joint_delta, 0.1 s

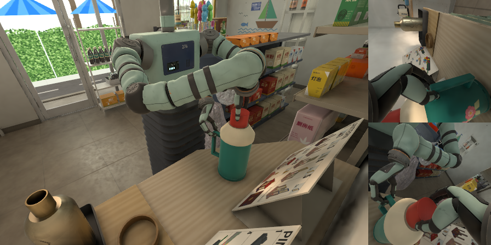R joints 67 33 -41 79 -116 112 85, 466 -53 277, 0 0 -100, -39 92 0, 51, tips 13 8 104, 18 72 105, 3 72 105. L joints 68 23 -88 118 34 -89 54, 378 -72 159, 69 15 -70, -22 98 0, 12, tips 13 -24 105, 19 -49 105, 4 -50 105. Torso joints 392. Base. Camera 746 -506 559, -68 52 -53, 63 78 -4

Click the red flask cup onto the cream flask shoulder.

R503502501502501503502485t504544484i499470493m500482496 L500500499500500499500488t506461479i496528483m500511495
